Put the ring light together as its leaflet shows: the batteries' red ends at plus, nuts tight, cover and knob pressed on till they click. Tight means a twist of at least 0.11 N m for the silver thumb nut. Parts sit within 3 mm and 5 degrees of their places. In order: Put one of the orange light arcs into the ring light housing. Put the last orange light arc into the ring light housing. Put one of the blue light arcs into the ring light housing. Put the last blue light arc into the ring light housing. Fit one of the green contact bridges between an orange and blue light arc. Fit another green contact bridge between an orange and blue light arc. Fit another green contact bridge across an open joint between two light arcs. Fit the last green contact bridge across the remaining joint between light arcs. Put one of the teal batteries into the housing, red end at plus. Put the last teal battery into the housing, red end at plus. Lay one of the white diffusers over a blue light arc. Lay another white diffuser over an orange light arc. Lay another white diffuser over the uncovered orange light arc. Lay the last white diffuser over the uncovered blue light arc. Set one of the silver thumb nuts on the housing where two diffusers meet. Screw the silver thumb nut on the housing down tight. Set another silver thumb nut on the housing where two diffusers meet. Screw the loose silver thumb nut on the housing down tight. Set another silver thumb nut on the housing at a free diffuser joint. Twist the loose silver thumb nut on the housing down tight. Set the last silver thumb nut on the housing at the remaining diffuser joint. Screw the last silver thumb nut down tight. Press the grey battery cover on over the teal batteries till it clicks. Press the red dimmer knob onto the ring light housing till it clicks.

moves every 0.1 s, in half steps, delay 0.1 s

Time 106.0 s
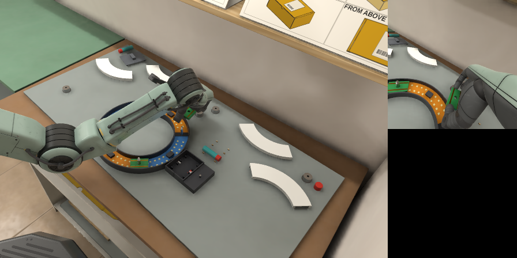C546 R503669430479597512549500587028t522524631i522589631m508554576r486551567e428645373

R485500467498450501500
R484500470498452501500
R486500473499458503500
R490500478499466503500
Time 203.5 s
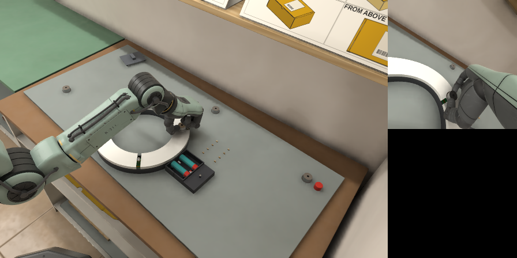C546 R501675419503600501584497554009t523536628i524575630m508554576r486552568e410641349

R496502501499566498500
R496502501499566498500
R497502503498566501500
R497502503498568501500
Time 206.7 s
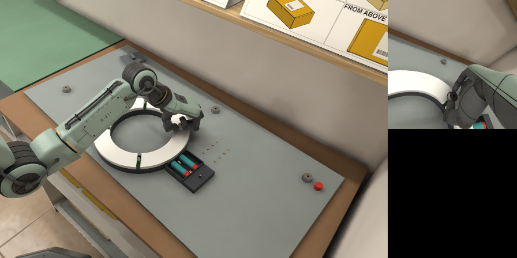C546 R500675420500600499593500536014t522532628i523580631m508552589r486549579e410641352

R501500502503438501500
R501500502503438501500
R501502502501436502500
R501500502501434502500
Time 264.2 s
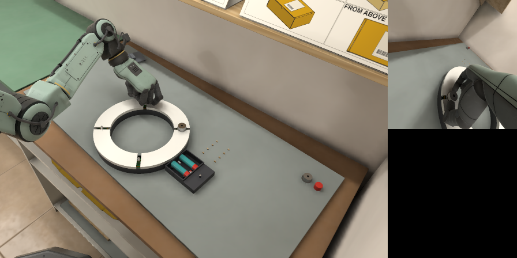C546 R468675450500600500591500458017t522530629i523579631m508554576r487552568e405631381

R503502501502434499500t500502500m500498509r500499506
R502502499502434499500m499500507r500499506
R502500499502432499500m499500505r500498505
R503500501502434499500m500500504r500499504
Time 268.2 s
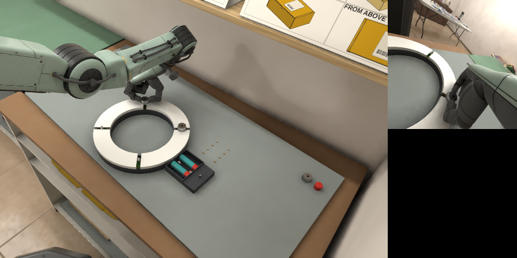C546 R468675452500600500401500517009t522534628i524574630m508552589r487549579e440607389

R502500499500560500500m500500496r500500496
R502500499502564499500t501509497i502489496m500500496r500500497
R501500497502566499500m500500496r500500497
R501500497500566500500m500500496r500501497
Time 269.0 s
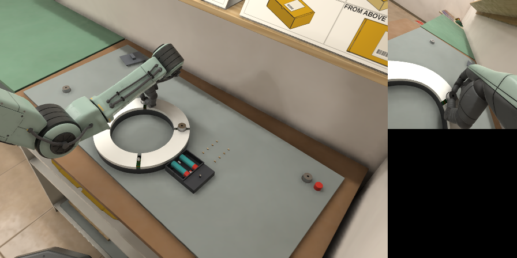C546 R469675451500600500459500591008t522536629i524574631m508552578r487550570e423632366

R499502498500566500500
R499502498499566498500
R499502498499566498500
R499502496499566498500
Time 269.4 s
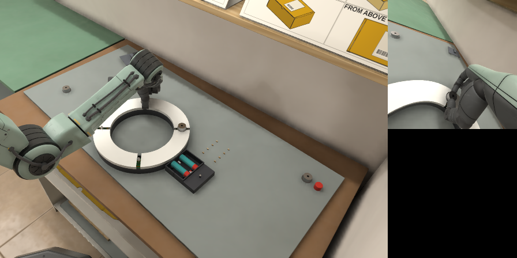C546 R469675451499600500509500600008t522536629i524574631m508553576r487551568e412638360

R497502499499566498500
R497502499497566499500
R497502499497564499500
R497502499499564498500
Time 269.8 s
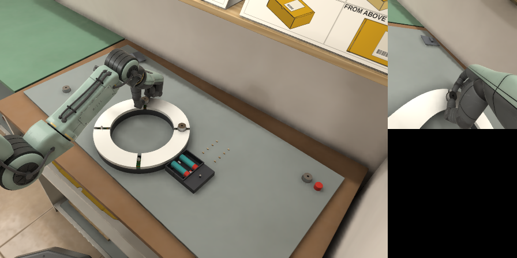C546 R469675450499600500557500582008t522536629i524574631m508553576r487551568e405641357

R497502499499564498500
R497502499498564501500
R497502499498566501500
R496502500497566499500
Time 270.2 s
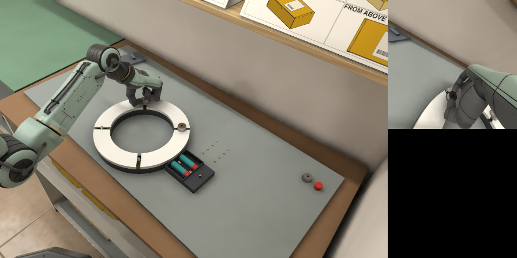C546 R469675450499600501589500545008t522536629i524574631m508553576r487551568e402640361

R496502500497566499500
R496502501496568501500
R496502501496568501500
R496502501498566501500
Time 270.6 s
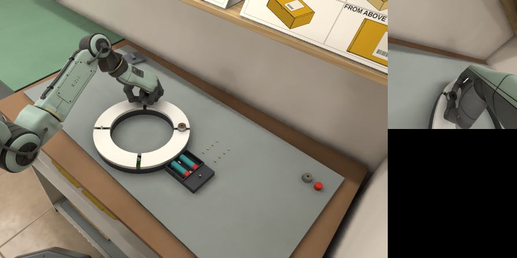C546 R468675450500600501600500495008t522536629i524574631m508553576r487551568e403636372

R496502501498566501500
R496502501496566501500
R497502503496566501500
R497502503498554501500
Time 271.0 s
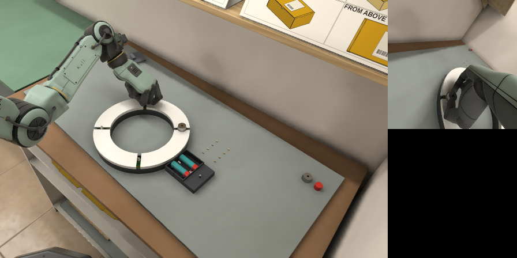C546 R468675449501600501584500446008t522536629i524574631m508553576r487551568e407628385

R499500503499536503500
R499500503499520503500
hold
hold
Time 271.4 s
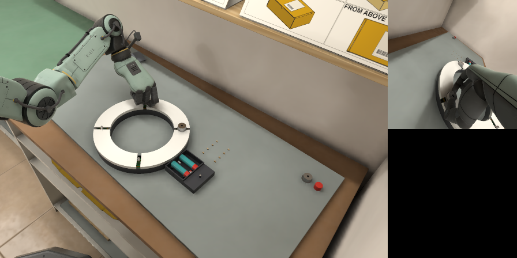C546 R468675450501600501569500427008t522536629i524574631m508553576r487551568e409624390

R501502502499498503500t501508497i502490495m500501499r500501499
R501502502499496503500t501504499i501496498m500501500
R501502502500496500500t500499500i500500501m500499500r500499500
R501502502500492500500i500501500m500499501r500499501
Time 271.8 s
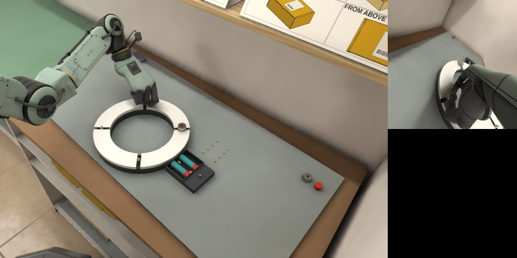C546 R467675450500600500570500428009t522535629i524574631m508554576r487552567e409624390

R500502500500478500500t500499500
R500502500498464501500t500499500i500501500
R502502499498448501500t500498500i500502500
R502500499500438500500t500495500i499504500
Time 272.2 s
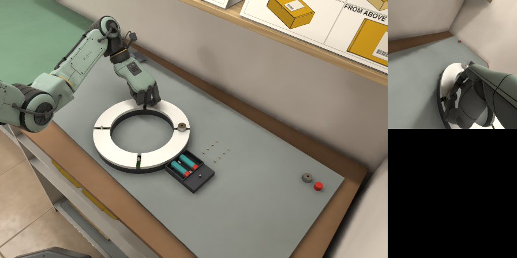C546 R468675450500600500580500440011t522534629i524576631m508553577r487551568e407627386

R502500499502434499500t500497500i499504500
R502500499502432499500t500499500i499504500m500500504r500499503
R502500499500432500500t500502499i500502499m500500507r500499506
R502500499500434500500t500502500i500500499m500499508r500498507
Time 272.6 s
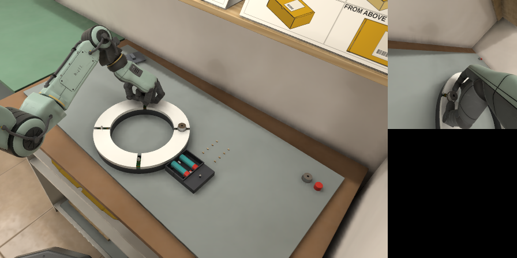C546 R468675450500600500600500493017t522531629i523581631m508553579r487550570e403637370

R503502501502434499500t500501500m500500507r500499507
R503502501502434499500m500500505r500499505
R502500499502434499500m500500504r500500503
R502500499503434501500r500500502
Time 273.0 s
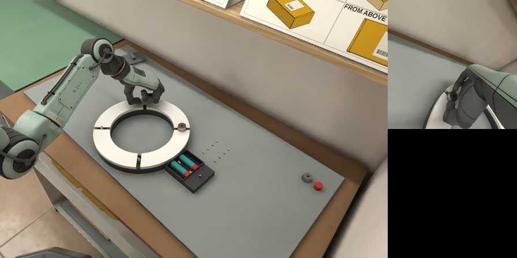C546 R468675450500600499590500543015t522532629i523581630m508552588r487548578e402640360

R503500501501434502500
R501500502501436502500
R501500502503436501500
R501502504503436501500
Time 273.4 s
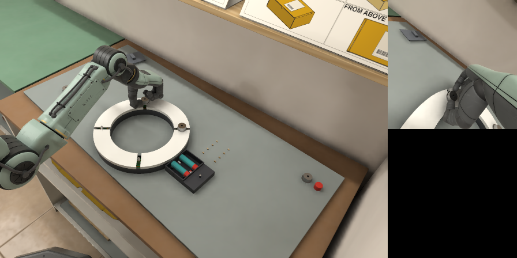C546 R469675450500600500558500581015t522532629i523581630m508552589r487548580e405641357

R501502502501436502500
R501500502500434500500
R501500502501432502500
R501500502499432503500
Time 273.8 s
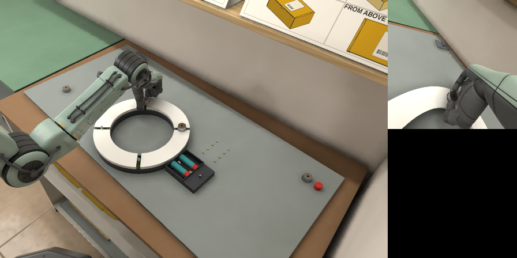C546 R469675451501600500512500599015t522532629i523581630m508552589r487548580e413638360

R501500502499434503500
R499500503499434503500
R498500501499434503500
R498498501501434502500
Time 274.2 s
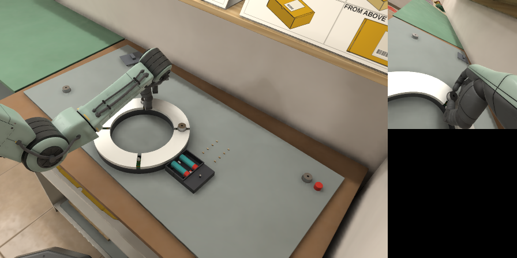C546 R468675451501600500461500592015t522532629i523581630m508552589r487548580e424630368

R500498500501448502500
R500498500498466501500
R500498500498482501500
hold
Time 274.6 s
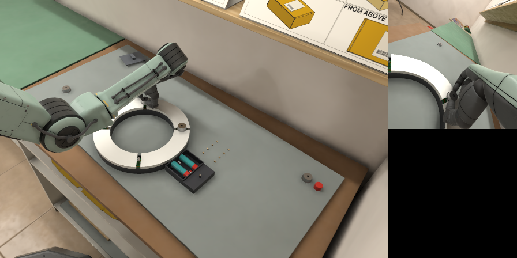C546 R468675452501600501432500573015t522532629i523581630m508552589r487548580e430624374

hold
hold
Rt500501500i500499500
R500500500500502500500t500505500i501495500
R500500500500504500500
